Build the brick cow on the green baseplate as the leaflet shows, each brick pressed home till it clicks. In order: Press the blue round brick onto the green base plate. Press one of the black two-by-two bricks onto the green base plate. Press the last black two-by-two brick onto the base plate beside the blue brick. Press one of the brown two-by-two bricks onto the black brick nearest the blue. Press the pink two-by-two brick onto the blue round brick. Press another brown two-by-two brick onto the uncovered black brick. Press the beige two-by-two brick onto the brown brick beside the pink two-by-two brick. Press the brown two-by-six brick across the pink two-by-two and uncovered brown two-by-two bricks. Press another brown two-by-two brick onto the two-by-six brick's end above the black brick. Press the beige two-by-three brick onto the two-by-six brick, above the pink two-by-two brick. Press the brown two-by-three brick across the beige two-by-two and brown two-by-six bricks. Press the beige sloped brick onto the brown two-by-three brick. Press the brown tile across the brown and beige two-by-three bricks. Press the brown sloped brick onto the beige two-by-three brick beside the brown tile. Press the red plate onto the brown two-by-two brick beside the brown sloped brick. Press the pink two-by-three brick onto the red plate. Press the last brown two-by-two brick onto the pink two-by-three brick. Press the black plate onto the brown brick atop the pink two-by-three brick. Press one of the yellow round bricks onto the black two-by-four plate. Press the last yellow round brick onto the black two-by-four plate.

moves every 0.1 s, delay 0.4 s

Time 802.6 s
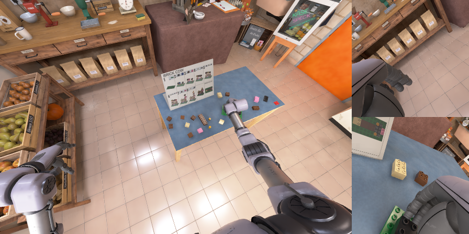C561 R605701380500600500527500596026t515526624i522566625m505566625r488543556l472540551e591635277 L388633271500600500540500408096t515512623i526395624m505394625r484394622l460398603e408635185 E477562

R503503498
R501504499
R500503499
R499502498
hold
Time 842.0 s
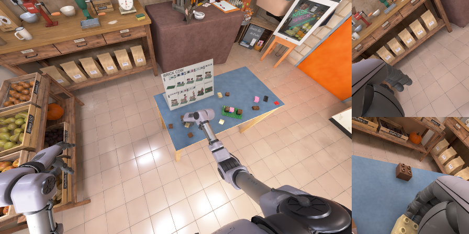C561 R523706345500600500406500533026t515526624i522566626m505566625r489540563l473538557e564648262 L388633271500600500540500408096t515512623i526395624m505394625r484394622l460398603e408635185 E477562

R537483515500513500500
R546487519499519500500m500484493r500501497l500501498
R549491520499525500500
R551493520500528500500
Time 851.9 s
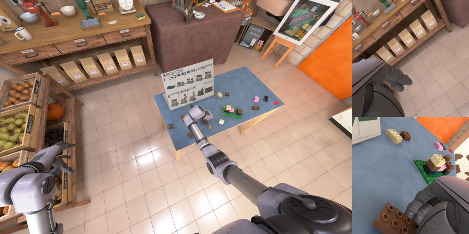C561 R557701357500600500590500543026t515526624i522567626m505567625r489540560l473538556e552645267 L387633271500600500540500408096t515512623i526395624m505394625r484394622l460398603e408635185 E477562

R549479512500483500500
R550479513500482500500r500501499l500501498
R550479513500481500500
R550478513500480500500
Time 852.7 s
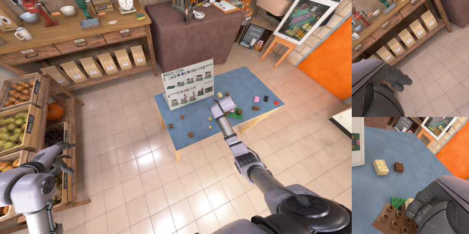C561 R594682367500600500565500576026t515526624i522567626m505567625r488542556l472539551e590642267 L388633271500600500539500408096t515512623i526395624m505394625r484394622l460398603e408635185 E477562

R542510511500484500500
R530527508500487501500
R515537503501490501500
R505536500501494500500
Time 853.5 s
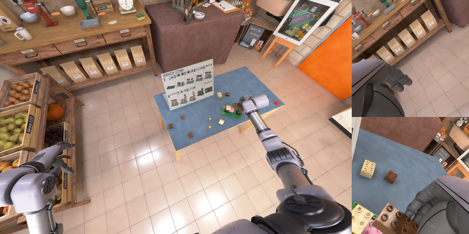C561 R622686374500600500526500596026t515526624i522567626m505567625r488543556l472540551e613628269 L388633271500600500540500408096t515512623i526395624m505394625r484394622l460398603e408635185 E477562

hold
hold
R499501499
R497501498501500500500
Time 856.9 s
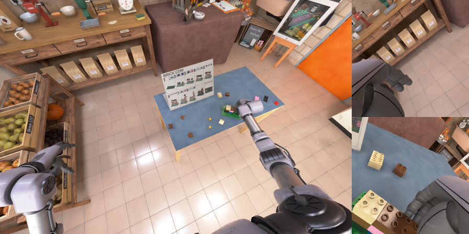C561 R621695374500600501525499597029t515524624i522568626m505568625r488543556l472540551e607632270 L388633271500600500540500408096t515512623i526395624m505394625r484394622l460398603e408635185 E477562

R499488500t500493500m500507500r500499505l500499504
R497485499t500496500m500504500r500499506l500499505
R491482498t500499500r500499506l500499505
R478484494500495500500r500499505l500499504
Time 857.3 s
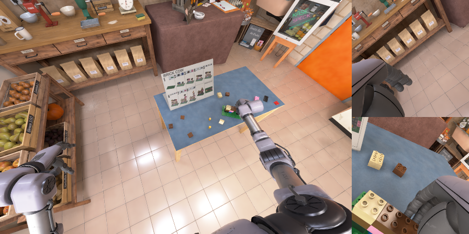C561 R621694374500600501525499597033t515523624i523570626m505570625r488543556l472540551e608631269 L387633271500600500540500408096t515512623i526395624m505394625r484394622l460398603e408635185 E477562

R463490491500490500500r500499504l500499503
R451497488500485501500t500501500l500499502
R445503487500481501500
R444506486499478500500
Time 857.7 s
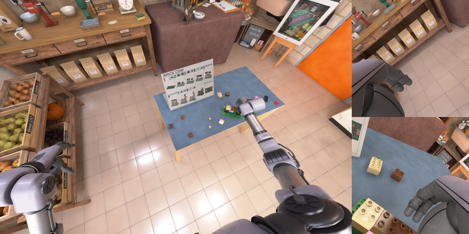C561 R618687373500600501525499597043t515518624i523575626m505575625r489541563l473539557e611631267 L388633271500600500540500408096t515512623i526395624m505394625r484394622l460398603e408635185 E477562

R443507486499476500500
R444506487500474500500
R444506487500472501500
R445506487499471501500
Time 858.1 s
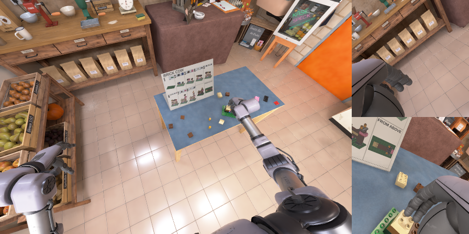C561 R598686368499600502501498600042t515518624i523575626m505575625r489540566l473538559e608636262 L388633271500600500540500408096t515512623i526395624m505394625r484394622l460398603e409635186 E477562

R444506487499470500500
R444506487500470500500
R443506487500469501500
R444506487499469501500
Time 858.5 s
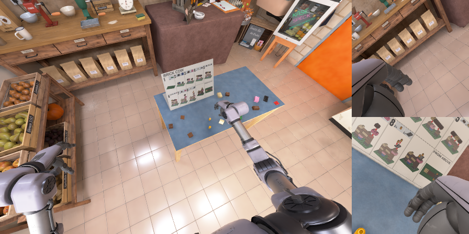C561 R574689362499600501464499593042t515519624i523575626m505575625r489540566l473537559e599641260 L388633271500600500540500408096t515512623i526395624m505394625r484394622l460398603e409635186 E477562

R445506488499470500500
R444506487500470500500
R443506486500470500500
R443506486500472500500
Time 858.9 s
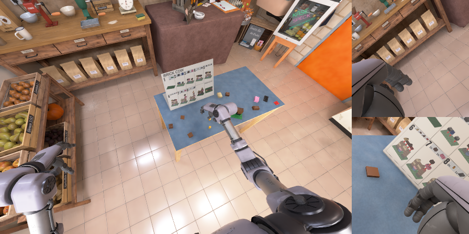C561 R551691357499600500427499569042t515519624i523575626m505575625r489540566l473537559e585645263 L388633271500600500540500408096t515512623i526395624m505394625r484394622l460398603e409635186 E477562

R444506487500474500500
R445506487500476500500
R444506487500478500500
R448505488500482500500
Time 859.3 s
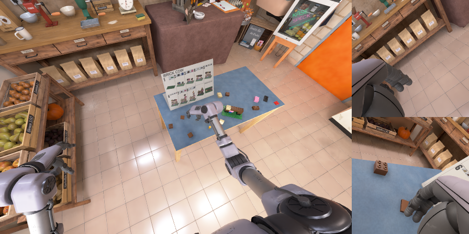C561 R527694351500600500405500532042t515519624i523575626m505575625r489540566l473537559e566645268 L388633271500600500540500408096t515512623i526395624m505394625r484394622l460398603e409635186 E477562

R457504489500486500500
R469503492500490500500
R478503495500494500500
R489501498
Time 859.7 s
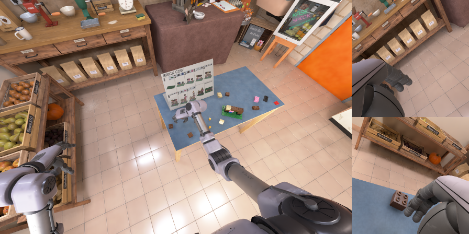C561 R504697345500600500400500499042t515519624i523575626m505575625r489540566l473537559e547641272 L387633271500600500540500408096t515512623i526395624m505394625r484394622l460398603e409635186 E477562

R496500499
hold
hold
hold
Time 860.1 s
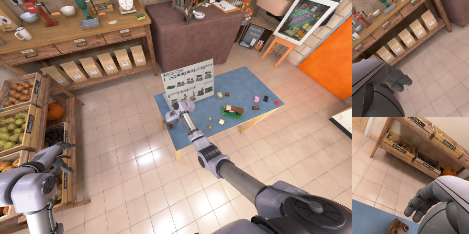C561 R492698342500600500401500486042t515519624i523575626m505575625r489540566l473537559e539637274 L388633271500600500540500408096t515512623i526395624m505394625r484394622l460398603e409635185 E477562

hold
hold
R501500501
hold
hold
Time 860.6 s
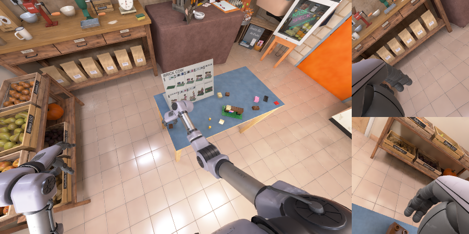C561 R491698342500600500401500486042t515519624i523575626m505575625r489540566l473537559e539638274 L388633271500600500540500408096t515512623i526395624m505394625r484394622l460398603e408635185 E477562

hold
R500507500
R499514500
R499516500
R500514500
R500510500
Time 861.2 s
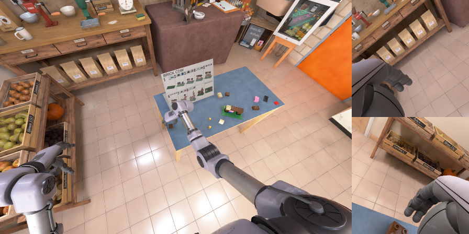C561 R492698342500600500401500486042t515519624i523575626m505575625r489540566l473537559e539637274 L388633271500600500540500408096t515512623i526395624m505394625r484394622l460398603e408635185 E477562

R500506500
hold
R500501500
hold
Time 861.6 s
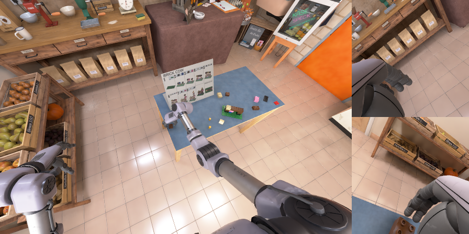C561 R492705342500600500401500486042t515519624i523575626m505575625r489540566l473537559e539636276 L388633271500600500540500408096t515512623i526395624m505394625r484394622l460398603e408635185 E477562

hold
Rt500503500i500496500m500497500
Rt500505500i499494500m500496500
Ri499494500m500496500
Rt500504500i499494500m500496500
Rt500504500i499494500m500496500
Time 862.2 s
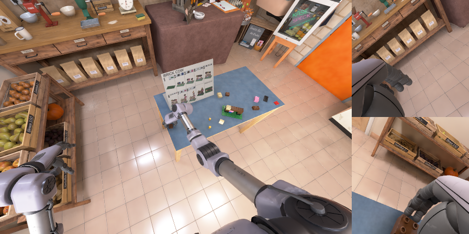C561 R491706342500600500401500486042t515519624i523575626m505575625r489540566l473537559e539636276 L388633271500600500540500408096t515512623i526395624m505394625r484394622l460398603e408635185 E477562

Rt500504500i499494499m500496500
Rt500499500i500499499m500496500
Rm500495500
Rt501507498i500495499m500498499
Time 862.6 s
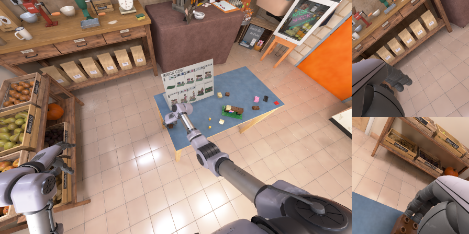C561 R491706342500600500401500486031t515523624i522568626m505570625r489540566l473537559e539636276 L388633271500600500540500408096t515512623i526395624m505394625r484394622l460398603e408635185 E477562

Rt502522494i499489497m500494497r500500498l500500498
Rt503534489i499484496m500489495r500500497
Rt504535487i499482494m500486494l500500497
R501495499r500500497
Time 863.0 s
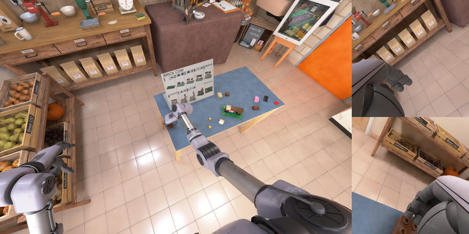C561 R491706342500600500401500486030t515522625i522567625m505566625r489540566l473537559e539636276 L388633271500600500540500408096t515512623i526395624m505394625r484394622l460398603e408635185 E477562

R504487498i498481494m500485494r500500497l500500498
R513481495500505500500l500500498
R526477490500514500500r500500497l500500498
R536480484500524500500
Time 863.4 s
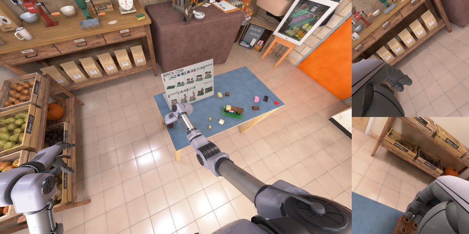C561 R491705342500600500401500486026t514526624i522566625m505567625r489540563l473537557e539636275 L388633271500600500540500408096t515512623i526395624m505394625r484394622l460398603e408635185 E477562

R541485482499532500500r500501497l500501498
R541489482499535500500
R540490483500534500500
R536492485500529500500t505532488i498481493r500501499l500501498
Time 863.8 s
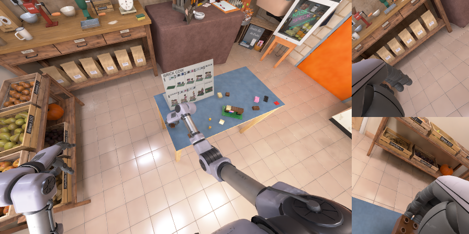C561 R499697339500600501400500499026t514526624i522566626m505567625r489540559l473537554e547645263 L388633271500600500539500408096t515512623i526395624m505394625r484394622l460398603e408635185 E477562

R528494489500519500500
R517496494500510499500
R508498498
R502500499500501500500
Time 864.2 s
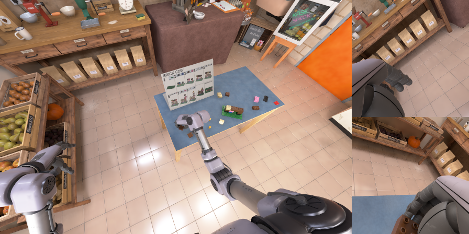C561 R515692332500600500411500545026t514526624i522566626m505567625r488541557l473538553e559652245 L387633271500600500540500408096t515512623i526395624m505394625r484394622l460398603e408635185 E477562

hold
hold
hold
B500499500
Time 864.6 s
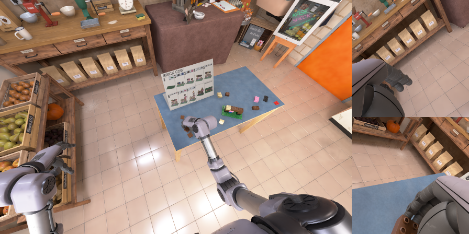C561 R522691330500600500418500557026t514526624i522566626m505567625r488542556l472539551e562653241 L387633271500600500540500408096t515512623i526395624m505394625r484394622l460398603e408635185 E477562

B501494502
B503485504
B505475507
B507464510
B509455513
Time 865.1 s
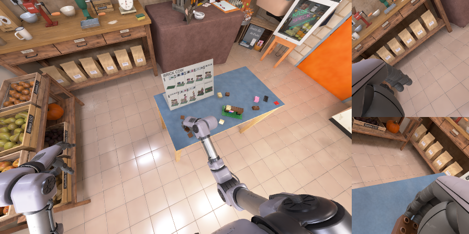C561 R522691330500600500418500557026t514526624i522566626m505567625r488542556l472539551e563653241 L388633271500600500540500408096t515512623i526395624m505394625r484394622l460398603e409635186 E477562

B511446515
B513440517
B514435518
B514432520
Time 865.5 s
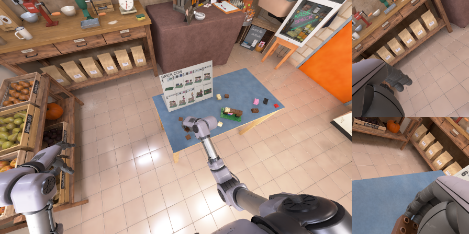C562 R523691331500600500417500556026t514526624i522566626m505567625r488542556l472539551e567654245 L389633272500600500540500409096t515512623i526395624m505394625r484394622l460398603e414635187 E477562

B514431520
B515432520
B514435518
B513439517
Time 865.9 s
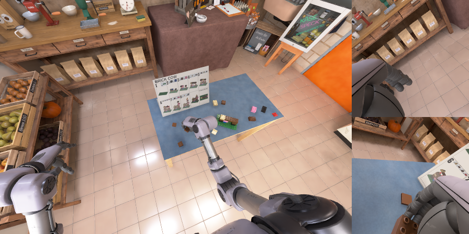C562 R524692330500600500417500556026t514526624i522566626m505567625r488542556l472539551e569654244 L391634270500600500541500409096t515512623i526395624m505394625r484394622l460398603e416636186 E477562

B511445516
B510452514
B508460512
B506469509
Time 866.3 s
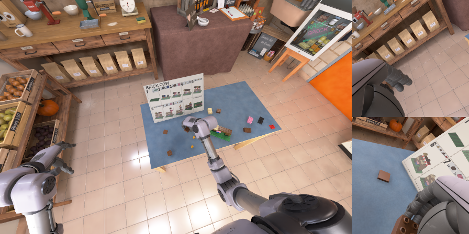C562 R525692331500600500417500556026t514526624i522566626m505567625r488542556l472539551e568655245 L391635272500600500540500408096t515512623i526395624m505394625r484394622l460398603e415637187 E477562

B504480506
B502491502
hold
hold
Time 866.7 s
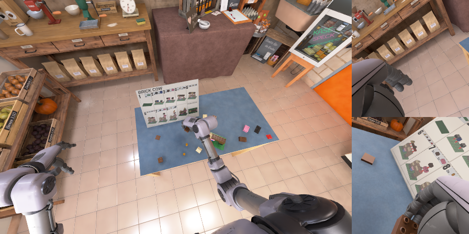C562 R520693330500600500417500556026t514526624i522566626m505567625r488542556l472539551e562656242 L386636271500600500540500408096t515512623i526395624m505394625r484394622l460398603e409637185 E477562

hold
hold
hold
hold
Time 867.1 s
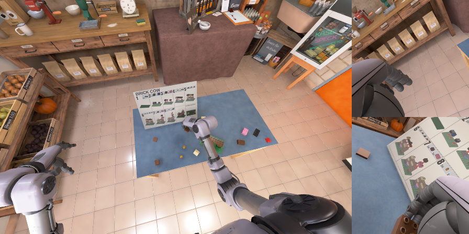C561 R521690330500600500418500558026t514526624i522566626m505567625r488542556l472539551e561652240 L387632272500600500539500408096t515512623i526395624m505394625r484394622l460398603e407634186 E477562

R508498497500503500500t506532488i498480493r500501499l500501500
R517496493500508500500
R529494488500515500500
R536493485500521500500
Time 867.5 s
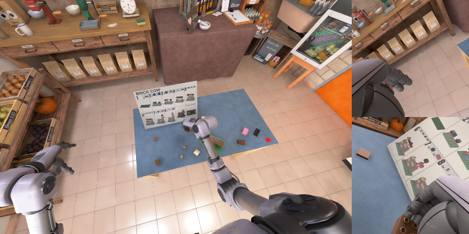C561 R522690330500600500418500558026t514526624i522566626m505567625r488542556l472539551e562652240 L387632273500600500539500408096t515512623i526395624m505394625r484394622l460398603e407634187 E477562

R542492483500528500500t504533488m500487495
R545491482500533500500
R543491482500535500500
R542491483500536500500
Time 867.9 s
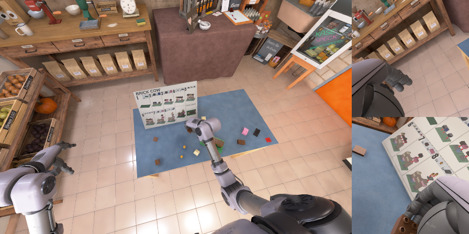C561 R530688326500600500428500569026t516526624i522566626m505566625r488543556l472540551e570652233 L387632273500600500539500408096t515512623i526395624m505394625r484394622l460398603e407634186 E477562

R542491483500536500500
R543492483500536499500
R545492482499535499500
R546493482499534499500
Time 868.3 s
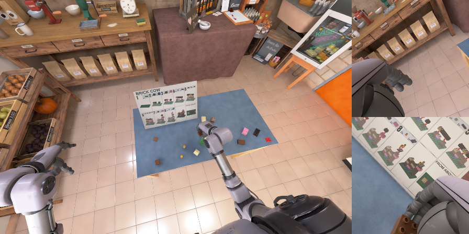C561 R548684319499600500467499595026t515526624i522566626m505566625r488543556l472540551e580650218 L387632273500600500539500408096t515512623i526395624m505394625r484394622l460398603e407634186 E477562

R544501483500529499500
R537510485500522499500
R523516490499512499500
R511516496t503532488
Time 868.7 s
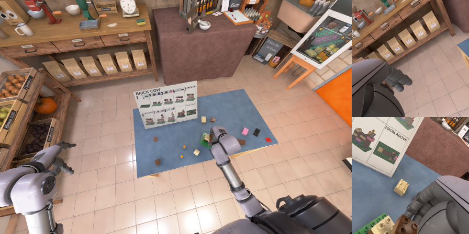C561 R566680311499600500517500598026t515526624i522566626m505566625r488543556l472540551e590646211 L387632273500600500539500408096t515512623i526395624m505394625r484394622l460398603e407634186 E477562

R503511499
hold
hold
hold
